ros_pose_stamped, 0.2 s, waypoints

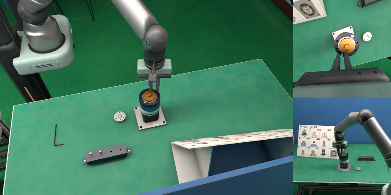R 438 -408 145, 0 0 -100, -97 23 0, 12. Camera 291 -962 827, 13 60 -79, 97 -23 -2
pose: {position: {x: 0.4385, y: -0.4082, z: 0.1450}, orientation: {x: -0.622, y: 0.783, z: 0.000, w: 0.000}}
gripper: {position: 0.0117}

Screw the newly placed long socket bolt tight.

pose: {position: {x: 0.4385, y: -0.4082, z: 0.1450}, orientation: {x: -0.642, y: 0.766, z: 0.000, w: 0.000}}
gripper: {position: 0.0000}
